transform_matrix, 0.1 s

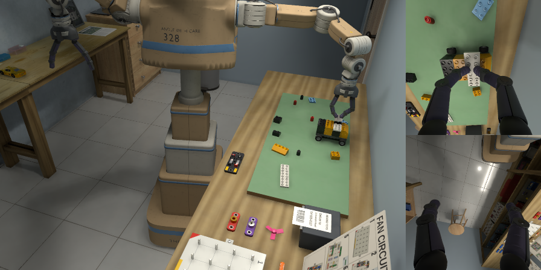R 404 -369 404, 0 0 -100, 0 100 0, 126, tips 0 -74 146, 0 74 147. L 183 673 132, 0 0 -100, 25 97 0, 6, tips 0 8 145, 0 -14 148. Base. Camera 1495 220 892, -82 -9 -57, -11 99 0
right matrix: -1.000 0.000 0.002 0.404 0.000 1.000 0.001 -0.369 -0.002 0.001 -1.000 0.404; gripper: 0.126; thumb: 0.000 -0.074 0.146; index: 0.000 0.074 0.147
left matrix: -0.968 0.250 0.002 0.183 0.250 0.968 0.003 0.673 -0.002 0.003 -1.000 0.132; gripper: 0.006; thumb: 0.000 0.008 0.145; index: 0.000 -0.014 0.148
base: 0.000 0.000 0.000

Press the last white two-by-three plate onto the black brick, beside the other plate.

right matrix: -1.000 0.001 0.001 0.404 0.001 1.000 0.002 -0.369 -0.001 0.002 -1.000 0.404
left matrix: -0.968 0.250 -0.003 0.184 0.250 0.967 -0.042 0.673 -0.007 -0.041 -0.999 0.129; gripper: 0.000; thumb: 0.000 -0.019 0.127; index: 0.000 0.031 0.117
